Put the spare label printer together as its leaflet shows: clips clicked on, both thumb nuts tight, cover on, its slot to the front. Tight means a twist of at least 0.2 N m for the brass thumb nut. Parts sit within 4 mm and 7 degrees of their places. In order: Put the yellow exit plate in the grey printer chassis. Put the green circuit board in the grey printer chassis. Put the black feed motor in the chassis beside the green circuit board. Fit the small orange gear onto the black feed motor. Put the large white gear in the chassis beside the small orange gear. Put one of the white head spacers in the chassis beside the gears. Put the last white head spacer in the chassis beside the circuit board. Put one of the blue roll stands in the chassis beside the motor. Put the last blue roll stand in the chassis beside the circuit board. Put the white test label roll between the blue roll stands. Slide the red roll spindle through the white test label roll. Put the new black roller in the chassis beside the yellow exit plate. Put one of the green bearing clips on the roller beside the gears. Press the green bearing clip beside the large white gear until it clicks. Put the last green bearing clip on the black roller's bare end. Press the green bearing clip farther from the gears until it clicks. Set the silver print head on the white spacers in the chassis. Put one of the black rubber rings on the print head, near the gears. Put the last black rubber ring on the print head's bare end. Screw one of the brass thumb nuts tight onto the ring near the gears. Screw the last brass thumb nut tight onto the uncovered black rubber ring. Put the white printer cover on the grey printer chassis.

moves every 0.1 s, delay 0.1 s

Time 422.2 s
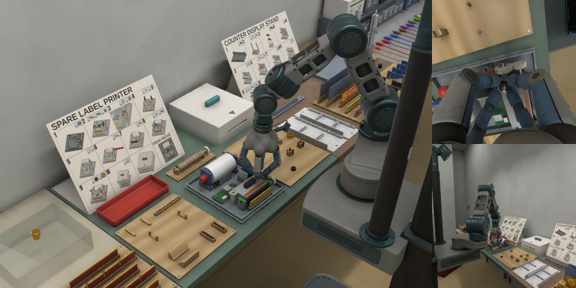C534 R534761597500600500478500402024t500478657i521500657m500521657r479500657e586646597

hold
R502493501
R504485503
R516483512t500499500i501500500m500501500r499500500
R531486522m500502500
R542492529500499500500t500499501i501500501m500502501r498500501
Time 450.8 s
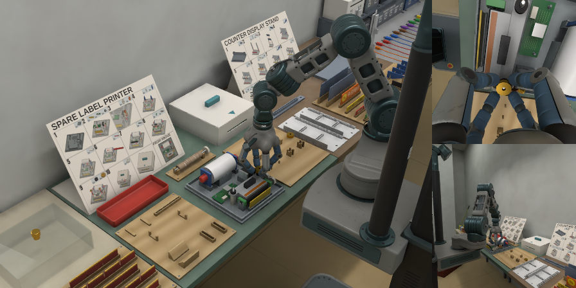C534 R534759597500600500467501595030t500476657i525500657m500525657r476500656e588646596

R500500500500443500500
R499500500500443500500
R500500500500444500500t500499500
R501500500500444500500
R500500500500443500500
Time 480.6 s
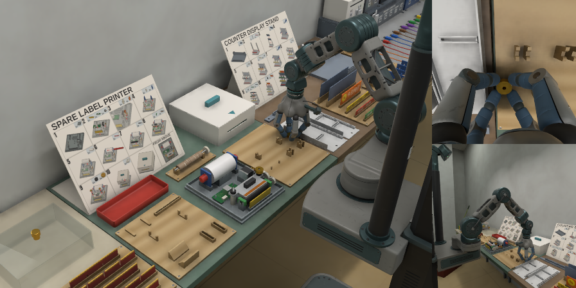C534 R568773667500600500400500493025t500478658i523500658m500521658r479500658e601657628

R499497500t500508496i488500494m500487494r513500494
R499491499500498500500t500507496r512500494
R497477495500490500500i489500494m500488494
R493464488500480500500
R484459474500469500500t500507496i488500494m500487493r512500494e508481473
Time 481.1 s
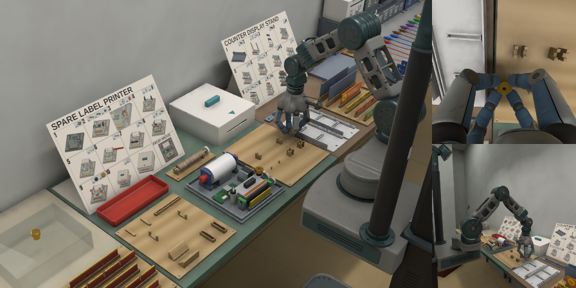C534 R567766666500600500401500483021t500479657i521500657m500519657r481500657e602654626

R477462460500461500500t500508496i486500493m500486493r514500493e505482469
R473472452500456499500t500510495i485500492m500484492r515500492e500485471
R471483450500454499500i484500492m500483491r516500492
R471492451499453499500
R472496453499453500500
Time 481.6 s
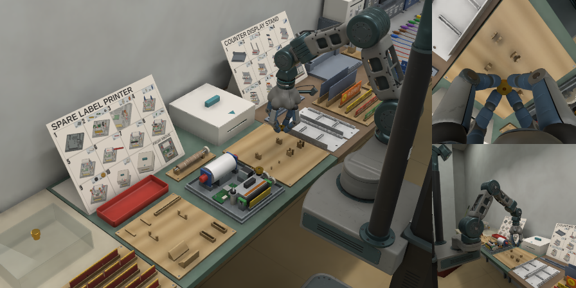C534 R554751644500600501440501420021t500480656i521500656m500519657r481500656e604645611

R473499454499453500500
R474500455499454500500
R474500456499454500500
R474500456500453500500
R474500455500453500500e484503487
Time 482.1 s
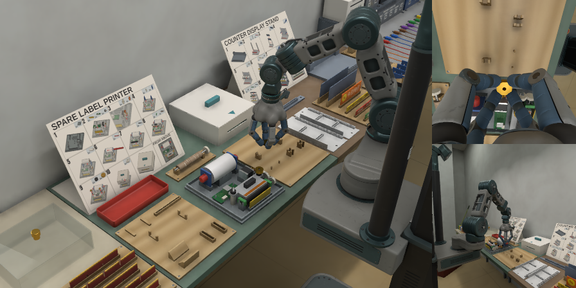C534 R540750620500600500521500402021t500480656i521500656m500519657r481500656e597643604

R473500453500454500500
R472499452499454500500
R470500450499454500500
R468500446500455501500
R468501444500457501500
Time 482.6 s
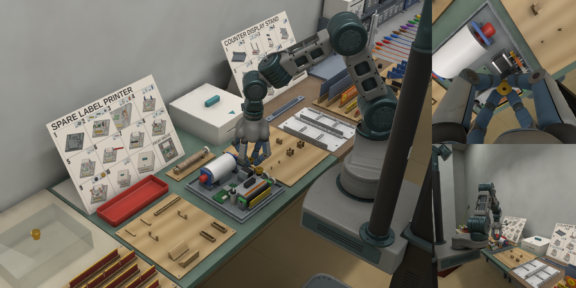C534 R525751594501600500588499452021t500480656i521500656m500519657r481500656e586645597

R471505450500465500500
R476509460499475500500e474512485
R487510477499486501500
R496508492i484501492m499483491r516501491
Ri484501492m499483491r516501491
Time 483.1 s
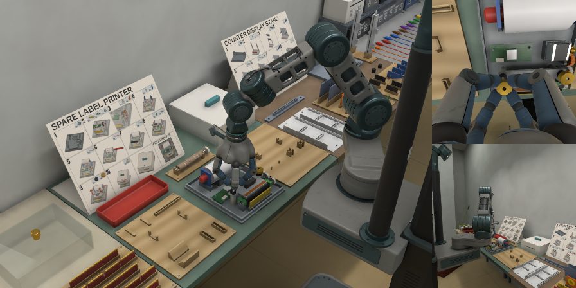C534 R514754574500600500600500499021t500480656i521500656m500519657r481500656e572649590

Rt500506498i490501496m499488495r511501495
Ri490501495m499488494r511501495
Ri490501495m499488494r511501495
Ri489501495m499488494r511501495
R500501500i489501495m499488494r511501495
